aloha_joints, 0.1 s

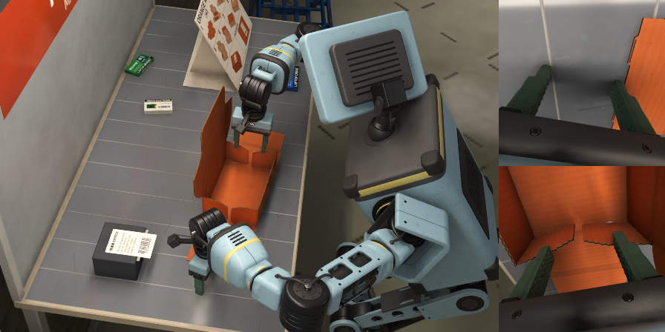R joints 140 31 -92 104 102 -92 -14, 495 -111 886, 2 0 -100, 100 -3 2, 69. L joints 142 56 -109 102 97 -83 31, 532 324 812, 1 0 -100, -22 -97 0, 69. Torso joints 266. Base. Camera 338 1303 2213, 8 -71 -70, -98 -16 6
[2.481, 0.986, -1.901, 1.782, 1.701, -1.442, 0.538, 0.63, 2.442, 0.537, -1.604, 1.824, 1.787, -1.607, -0.250, 0.63, 0.266, 0.000, 0.000, 0.000]

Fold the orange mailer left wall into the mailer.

[2.474, 0.976, -1.899, 1.781, 1.705, -1.435, 0.546, 0.63, 2.425, 0.537, -1.616, 1.827, 1.778, -1.596, -0.253, 0.63, 0.265, 0.000, 0.000, 0.000]
